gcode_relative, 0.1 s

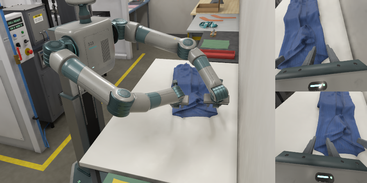R 486 229 871, -32 63 -71, 90 44 -2, 45. L 663 339 870, -33 62 -71, 90 44 -3, 45. Base. Camera 1105 -888 1687, -55 68 -49, 80 60 -7

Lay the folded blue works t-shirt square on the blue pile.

T1 G91 G1 X0.4 Y-0.1 Z-0.2 A0.1 B-0.1 C0.2 S45.2
T2 G91 G1 X0.0 Y0.0 Z0.0 A0.2 B-0.1 C0.0 S45.3
